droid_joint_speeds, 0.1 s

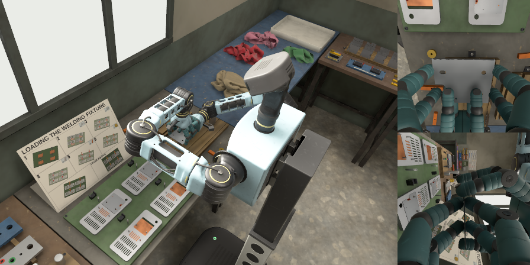R joints 35 59 -68 100 -15 51 64, 402 -69 164, 0 100 0, 0 0 100, 0, tips 19 -7 131, 19 8 131, -19 9 131, -19 -6 131. L joints 95 10 -99 96 -86 79 85, 403 -51 168, 1 -5 -100, 100 0 1, 72, tips 19 43 131, 19 -45 131, -19 -40 131, -19 43 131. Torso joints 765. Base. Camera -126 741 1139, 35 -62 -70, -81 -57 10

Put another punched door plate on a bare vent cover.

[0.00, 0.00, 0.00, 0.00, 0.00, 0.00, 0.00, 0.91, 0.000, -0.041, 0.001, 0.000, 0.039, 0.002, 0.000, 0.039, 0.002, 0.000, -0.049, 0.004, 0.00, 0.00, 0.00, 0.00, 0.00, 0.00, 0.00, 0.49, 0.000, 0.000, 0.000, 0.000, 0.000, 0.000, 0.000, 0.000, 0.000, 0.000, 0.000, 0.000, 0.000, 0.000, 0.000, 0.00]
